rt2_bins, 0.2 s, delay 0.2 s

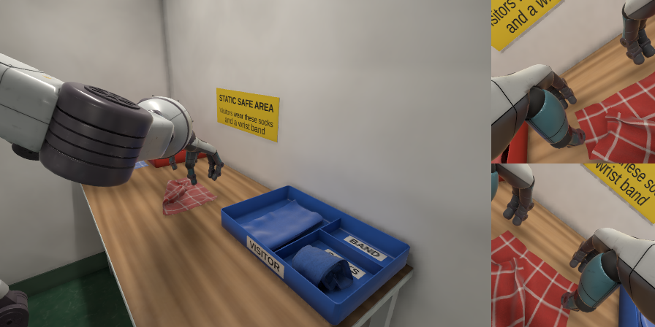R 698 -83 81, -1 0 -100, 99 12 -1, 56, tips 21 20 153, 30 96 155, 6 96 154. L 703 100 74, 0 0 -100, -100 1 0, 56, tips 21 -20 154, 30 -96 155, 5 -96 154. Base. Camera 294 -886 477, 56 75 -36, 80 -59 1

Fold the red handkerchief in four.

0 130 128 128 128 128 128 135 128 128 128 128 128 128 128 128 128 129 128 128 128 128 128 135 128 128 128 128 128 128 128 128 128 128 128 128
